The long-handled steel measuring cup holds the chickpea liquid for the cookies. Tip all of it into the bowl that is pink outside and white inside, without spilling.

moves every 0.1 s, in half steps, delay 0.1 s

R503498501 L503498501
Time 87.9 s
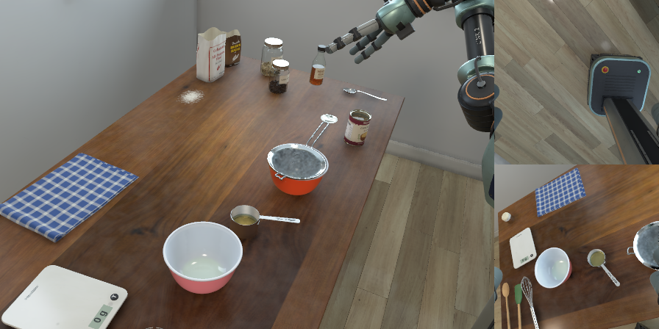C537 R560594479433573515557537574126t500425646i512574647m488574647e642573533 L627641309500600500465500594126t500575645i512426647m488426647e703568287

R500498500
R495500498500498500500
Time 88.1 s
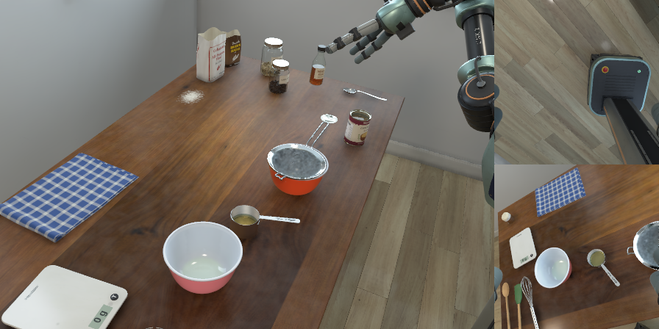C537 R560594479433573515557537574126t500425646i512574647m488574647e642572533 L628641309500600500465500594126t500575645i512426647m488426647e703569287

R486504496503494501500 L500500500
R474506494503490501500
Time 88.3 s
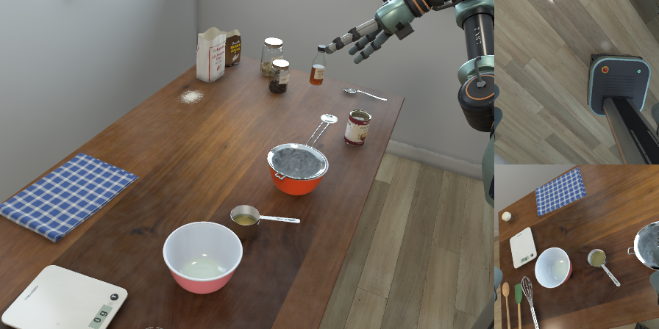C537 R559595478433573514555536575126t500425646i512574647m488574647e641573534 L628641309500600500465500594126t500575645i512426647m488426647e703569287

R461510492504486500500
R452514488504482500500
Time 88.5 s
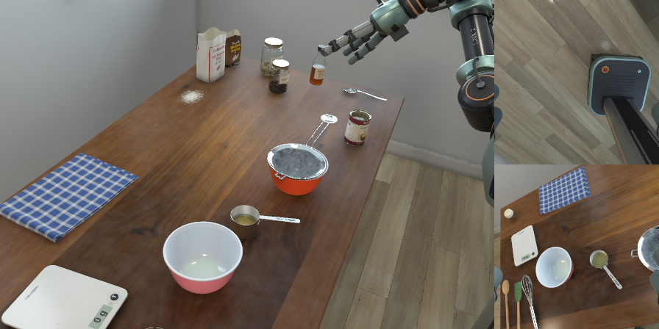C537 R554596477433573512552535578126t500425646i512574647m488574647e636574534 L627641309500600500465500594126t500575645i512426647m488426647e702568287

R446520484504480500500
R436528483506478499500
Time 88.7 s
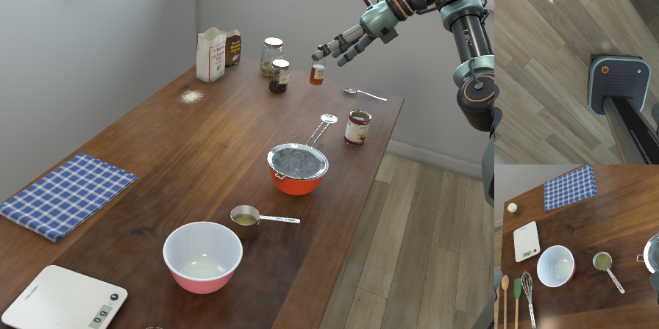C537 R548598476432573508546534582126t500425646i512574647m488574647e629577535 L627641309500600500465500594126t500575645i512426647m488426647e702568287

R430538482507478501500
R425548480507476501500 L503498501
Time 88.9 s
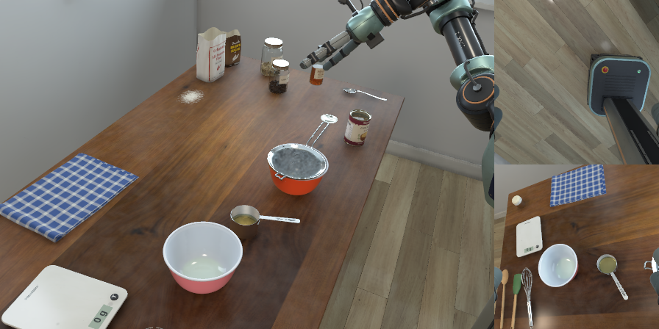C537 R541602474432573504539531587126t500425646i512574647m488574647e622579536 L627641309500600500465500594126t500575645i512426647m488426647e702568287

R422560479505476502500
R421572482504476500500
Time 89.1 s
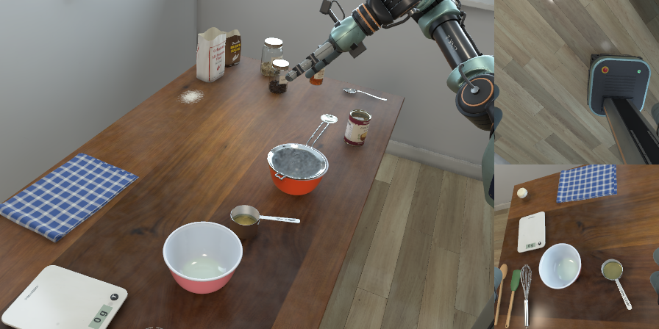C537 R533608471432573500531529590126t500425646i512574647m488574647e614585536 L627641309500600500465500594126t500575645i512426647m488426647e703568287

R425586484506478499500
R430598489506480499500
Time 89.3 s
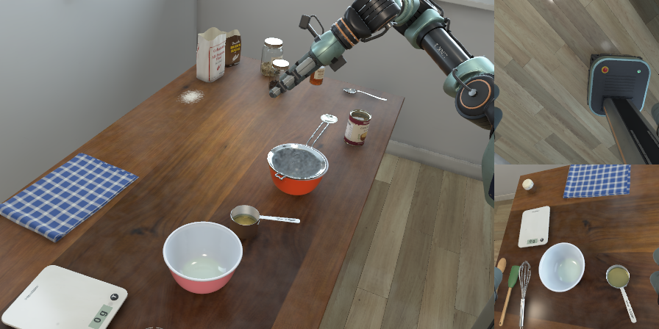C537 R524617470433574496524527593126t500425646i512574647m488574647e607592536 L627641309500600500465500594126t500575645i512426647m488426647e703568287

R438610491507480501500e446608493
R447622495508482498500e462618494
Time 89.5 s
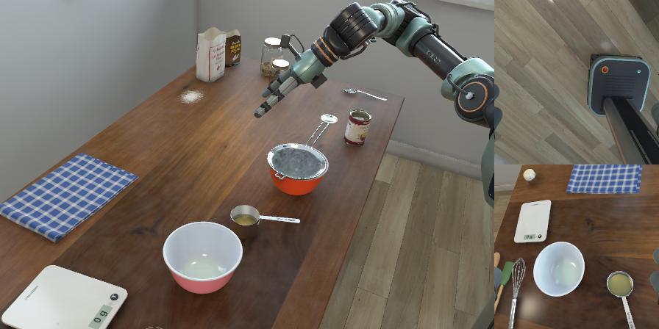C537 R517629469434574493517525595126t500425646i512574647m488574647e602603535 L627641309500600500465500594126t500575645i512426647m488426647e703568287

R456634504510486497500e476614490
R471636509510488497500e494606485
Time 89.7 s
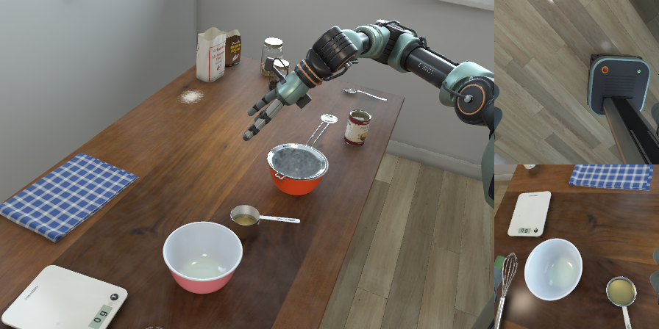C537 R512643469435576492512521597126t500425646i512574647m488574647e599615534 L627641309500600500465500594126t500575645i512426647m488426647e703569287

R483640511510490497500e507602487 Le499500503
R498638517510492494500
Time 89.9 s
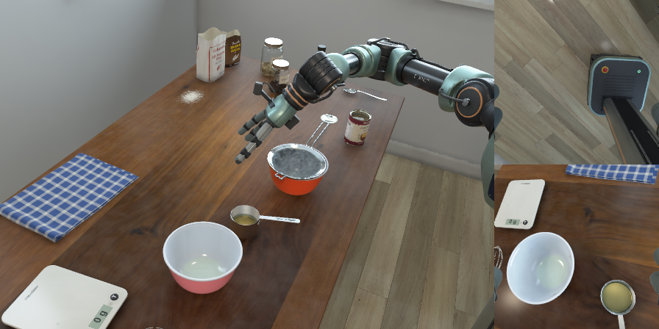C537 R509658470437577492508517598126t500425646i512574647m488574647e599626533 L627641309500600500465500594126t500575645i512426647m488426647e703569288

R509634520512494493500
R519628522512494493500
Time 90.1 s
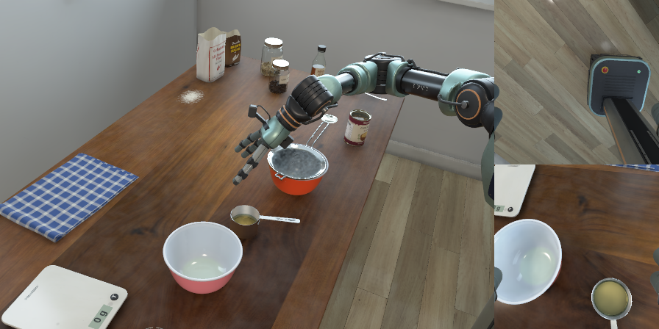C537 R510673472439579494506513599126t500425646i512574647m488574647e602635531 L627641309500600500465500594126t500575645i512426647m488426647e703568287

R525616520512494493500
R531602522512496493500
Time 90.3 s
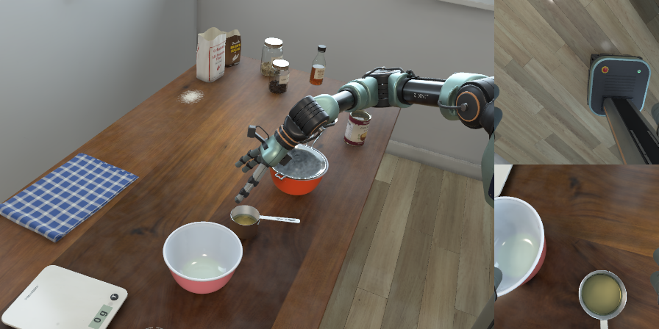C537 R512686474441581496504508600126t500425646i512574647m488574647e606643530 L627641309500600500465500594126t500575645i512426647m488426647e703568287

R533590518510496494500
R532574517509496495500
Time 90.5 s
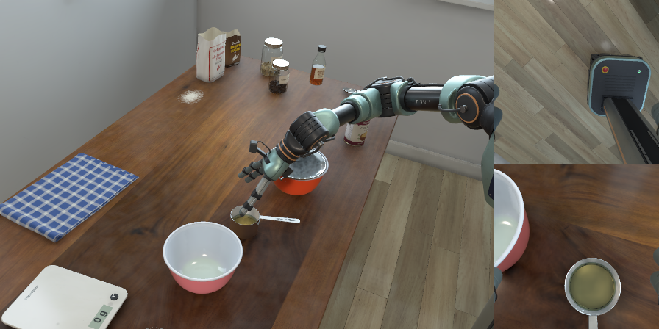C537 R516696476443582498503504600126t500425646i512574647m488574647e610648529 L627641309500600500465500594126t500575645i512426647m488426647e703568287

R526556513507498496500
R519538510505498497500
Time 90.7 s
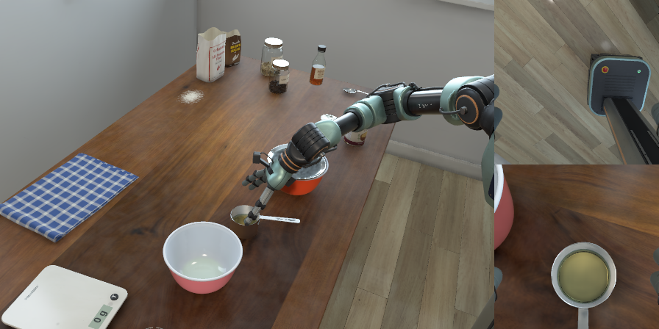C537 R518703478444583500502502600126t500425646i512574647m488574647e613651528 L627641309500600500465500594126t500575645i512426647m488426647e703568287

R513522507503500496500
hold
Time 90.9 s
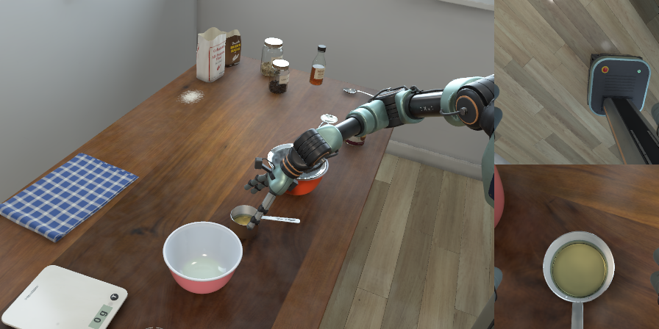C537 R520706479445584500501500600126t500425646i512574647m488574647e614653527 L627641309500600500465500594126t500575645i512426647m488426647e703568287

hold
hold
R503498501
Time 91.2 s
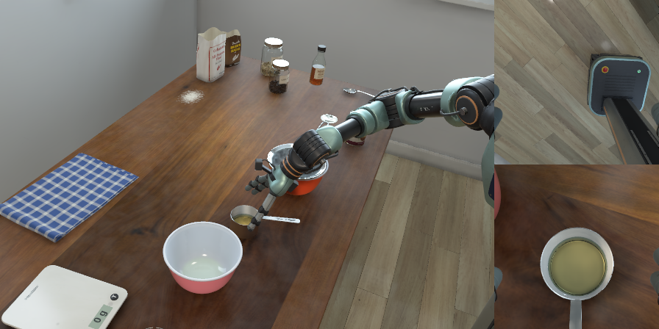C537 R520706479446584501502500600126t500425646i512574647m488574647e614653527 L627641309500600500465500594126t500575645i512426647m488426647e703568287

R503500501t500504500i500496500m500496500
R497510499t500512500i500488500m500488500
R493524499
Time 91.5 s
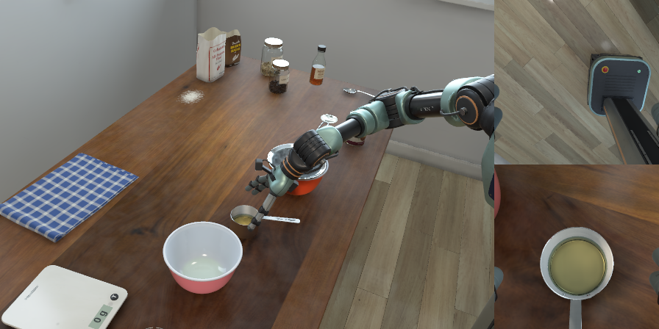C537 R519707479446584501502500600122t500430646i512569647m488569647e615654526 L627641309500600500465500594126t500575645i512426647m488426647e703568287

R490538499t500510499i500489499m500489499
R486548499t500507499i500490499m500490499
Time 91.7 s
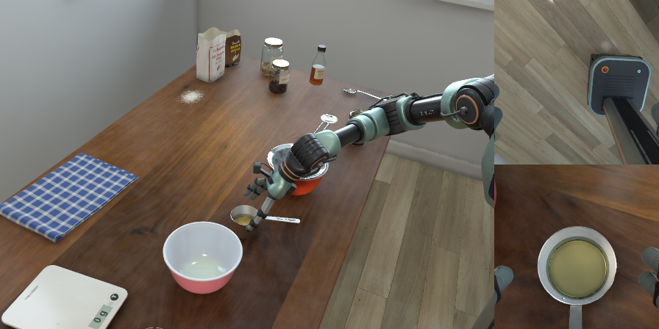C537 R518711479446584500502500600107t500437646i512561647m488561647e616660523 L627641309500600500465500594126t500575645i512426647m488426647e703568287

R487546501t500506500i500489500m500489500
R491534500t500506500i500488500m500488500
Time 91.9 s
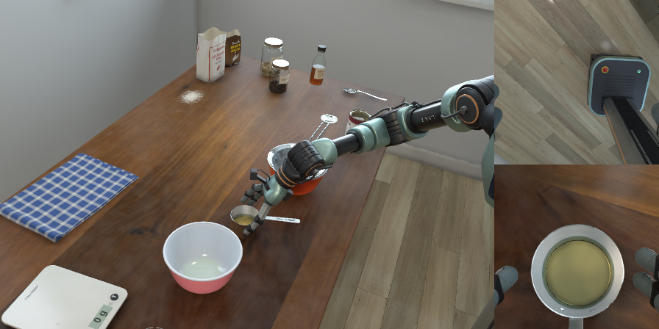C537 R516716478446584500502501600097t500441645i512555646m488555646e617665518 L627641309500600500465500594126t500575645i512426647m488426647e703568287

R496520500t500506500i500487500m500487500
R498512501t500507500i500489500m500489500
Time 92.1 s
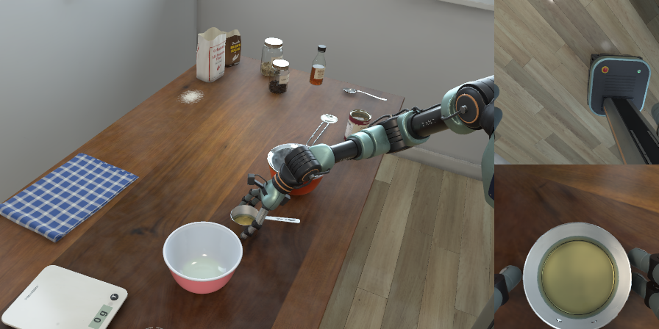C537 R516719478446584500502500600086t500445645i512548647m488548647e617667516 L627641309500600500465500594126t500575645i512426647m488426647e703568287

Rt500508500i500495500m500495500
Rt500509500i500496500m500501500
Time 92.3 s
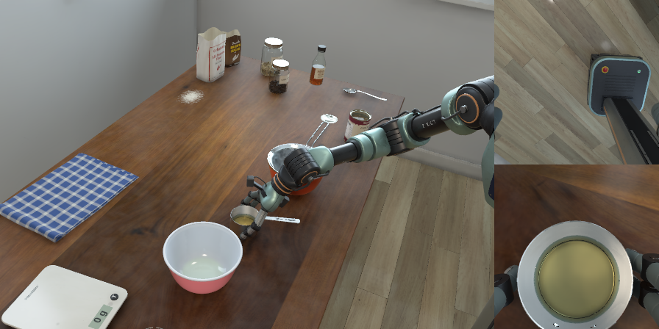C537 R516720479446584501502500600077t500449646i512543647m488543646e618668516 L627641309500600500465500594126t500575645i512426647m488426647e703568287

R500498500t500509500
Rt500502500i500496500m500495500
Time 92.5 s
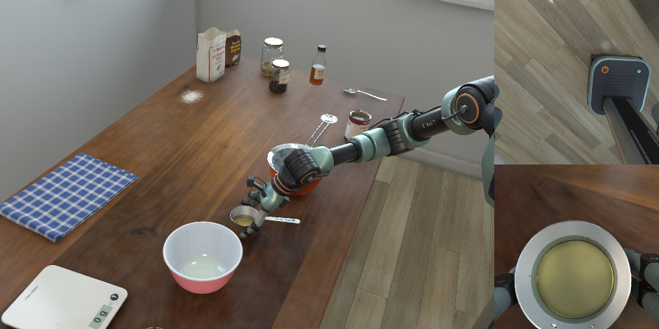C537 R516720478446584500502501600075t500452645i512543647m488545646e618668515 L627641309500600500465500594126t500575645i512426647m488426647e703568287

Rt500512500i500486499m500485499
Rt500524497i500477496m500477497
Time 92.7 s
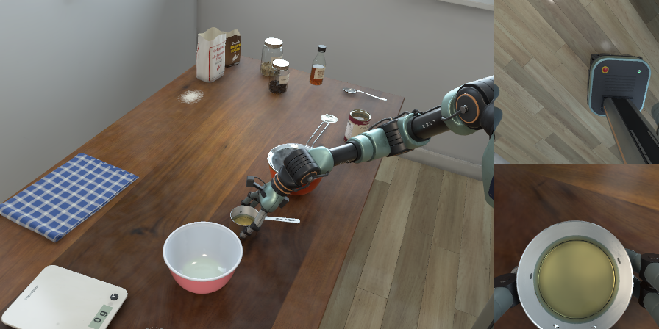C537 R515720479446584501502500600074t500452646i512542647m488543647e618668515 L627641309500600500465500594126t500575645i512426647m488426647e703568287

Rt500528496i500476496m500477497
Rt500531495i500475495m500476496
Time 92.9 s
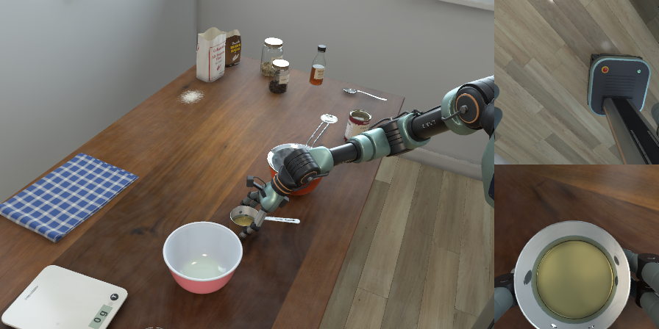C537 R515720479446584500502501600071t500452645i512540646m488541646e618668515 L627641309500600500465500594126t500575645i512426647m488426647e703568287

Rt500529496i500477496m500478497
Rt500527496i500478496m500479497
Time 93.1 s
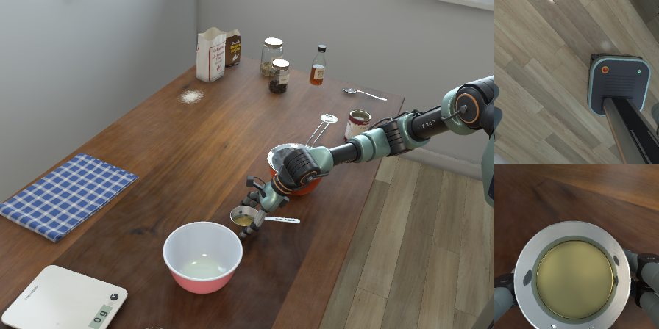C537 R515720479446584500502500600071t500452645i512540646m488541646e618668515 L627641309500600500465500594126t500575645i512426647m488426647e703568287

Rt500526496
Ri500479496m500480497
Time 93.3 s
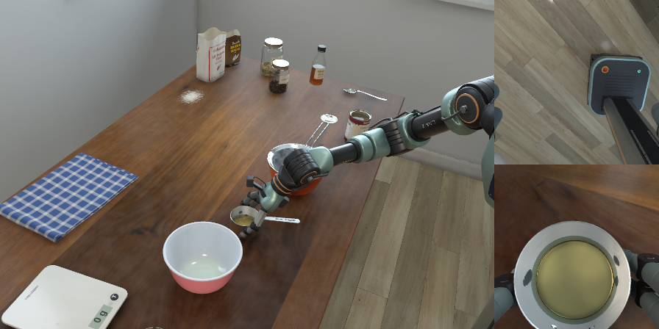C537 R515720479446584500502501600071t500452645i512540646m488541646e618668515 L627641309500600500465500594126t500575645i512426647m488426647e703568287

Rt500525497i500480497
Rm500481497
Rt500524497
hold
R503496501
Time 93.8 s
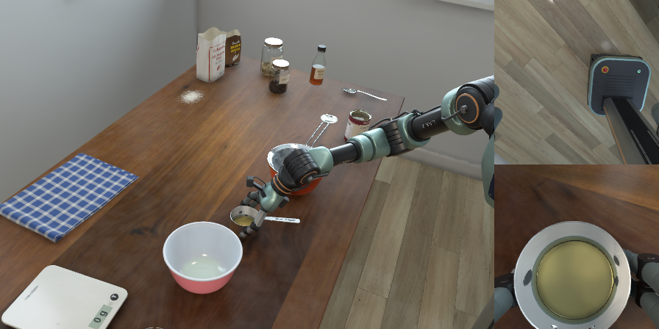C537 R515720479446584501502500600071t500452645i512540646m488541646e618668515 L627641309500600500465500594126t500575645i512426647m488426647e703568287

hold
R503496501
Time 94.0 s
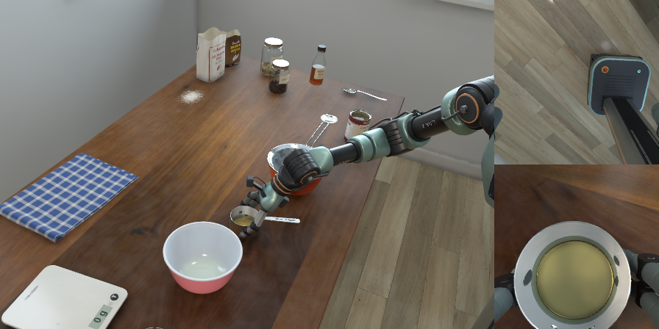C537 R516720479446584501502500600071t500452645i512540646m488541646e618668516 L627641309500600500465500594126t500575645i512426647m488426647e703568287

R503496501
hold
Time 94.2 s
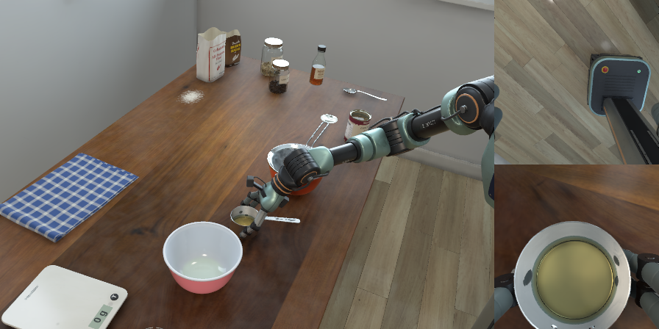C537 R516720479446584501502500600071t500452645i512540646m488541646e618668516 L627641309500600500465500594126t500575645i512426647m488426647e703568287

hold
R502488499
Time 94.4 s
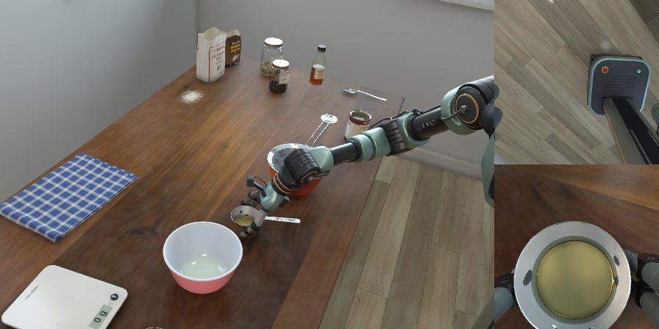C537 R516720479446584501502500600071t500452645i512540646m488541646e618668516 L627641309500600500465500594126t500575645i512426647m488426647e703568287

R503476501
R503450501501496502500
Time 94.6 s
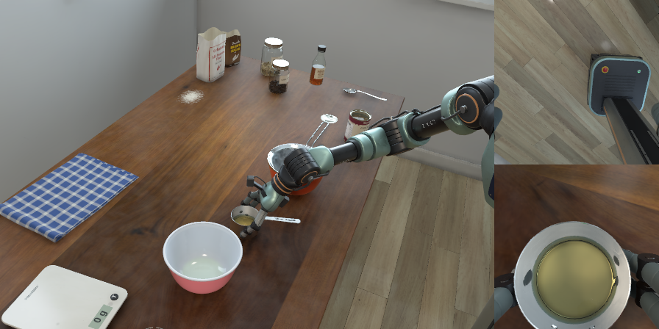C537 R516719479446584501502500600071t500452645i512540646m488541646e617666517 L627641309500600500465500594126t500575645i512426647m488426647e703568287

R503426501500494500500
R500410496500488500500
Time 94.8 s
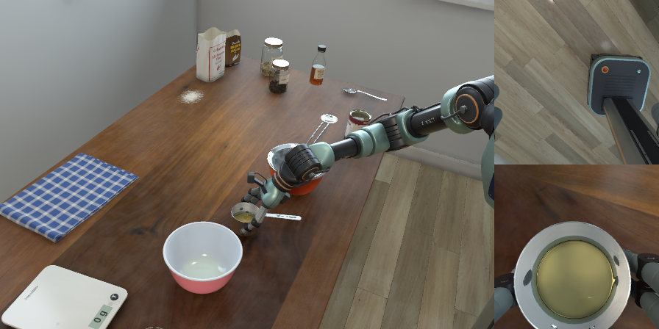C537 R516713479445584500500500600071t500452645i512540646m488541646e615660522 L627641309500600500465500594126t500575645i512426647m488426647e703568287

R499410489500484500500
R494416469500478500500
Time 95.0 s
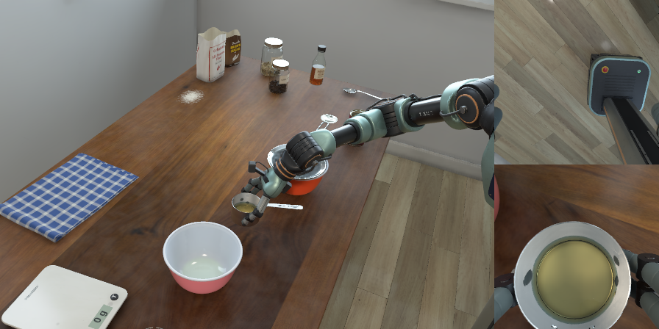C537 R515704478445584497495500600071t500452645i512540646m488541646e611651527 L627641309500600500465500594126t500575645i512426647m488426647e703568287

R490428449500476500500
R486446430500476500500
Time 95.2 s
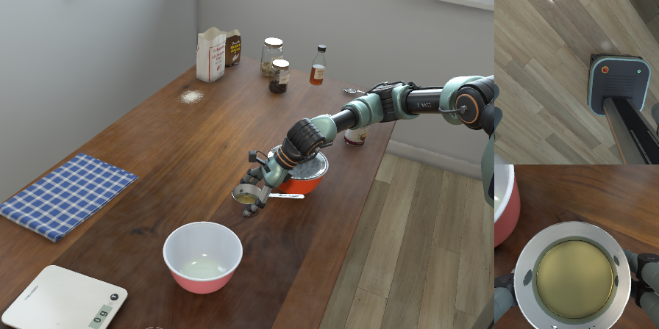C537 R515695474446584493487500599071t500452645i512540646m488541646e608650527 L627641309500600500465500594126t500575645i512426647m488426647e703568287

R485464419500478500500
R484476410499480498500
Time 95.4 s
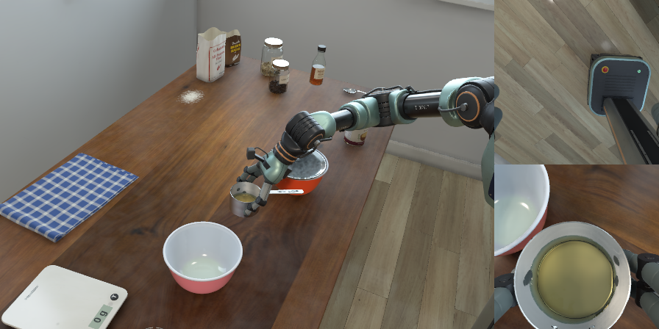C537 R513690466447584488479500598071t500452645i512540646m488541646e605660518 L627641309500600500465500594126t500575645i512426647m488426647e703568287

R486486409498482497500m500480497
R487490407495484496500
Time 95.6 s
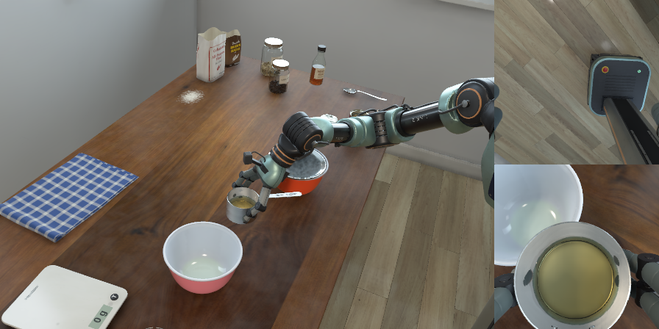C537 R511689457449584484472501596071t500452645i512540646m488541646e602670505 L627641309500600500465500594126t500575645i512426647m488426647e703568287

R488492408494484494500
R487492411494484490500
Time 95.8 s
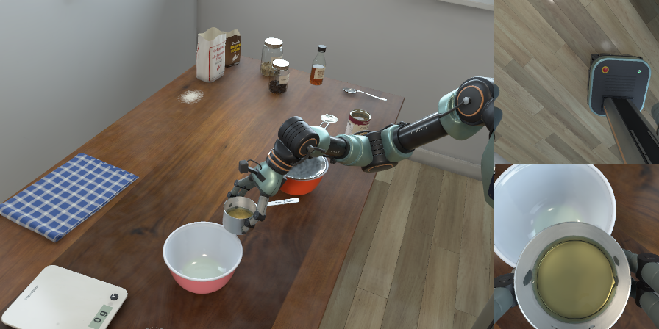C537 R509688447451585480466503594071t500452645i512540646m488541646e598675492 L627641309500600500465500594126t500575645i512426647m488426647e703568287

R489492415491482484500
R492492431489486481500
